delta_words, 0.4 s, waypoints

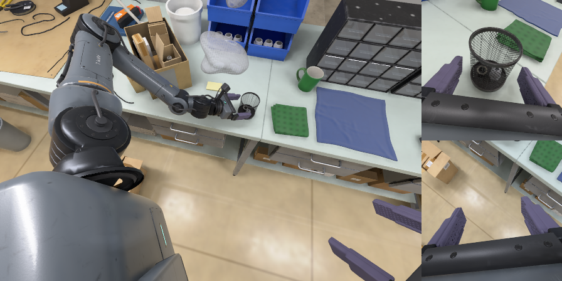R 241 298 -18, -27 83 49, 84 -5 54, 94. L 137 605 441, 85 42 33, 36 0 -93, 94. Base. Camera 673, 0 91 41, 100 0 0

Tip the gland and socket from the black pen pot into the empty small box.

L right 36 down 36 away 14 tipaway 0 B500500500
